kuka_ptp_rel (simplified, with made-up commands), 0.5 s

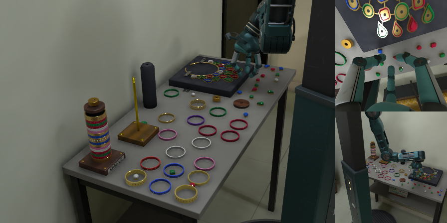R joints 46 9 90 40 -110 79, 360 -194 78, 2 -2 -100, -42 -91 0, 28, tips 0 -23 152, 19 11 153, -19 11 153. Torso joints 777. Base. Camera -602 914 739, 69 -53 -49, -62 -78 -5

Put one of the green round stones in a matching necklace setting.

PTP_REL {A1 4.42, A2 -12.00, A3 7.91, A4 0.23, A5 12.00, A6 10.29}
GRIP(28.3)
